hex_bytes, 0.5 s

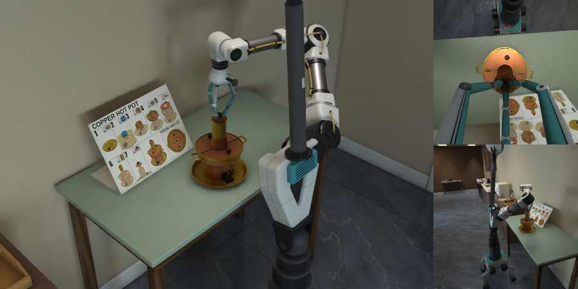R 7 1164 1856, -1 100 -2, -98 -2 -21, 14, tips 0 -14 198, 11 7 199, -12 7 199. Base. Camera 1449, 0 58 82, 100 0 0

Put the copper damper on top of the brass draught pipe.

7FC80380D800800800DE180074D8248E687B840721882840800800800
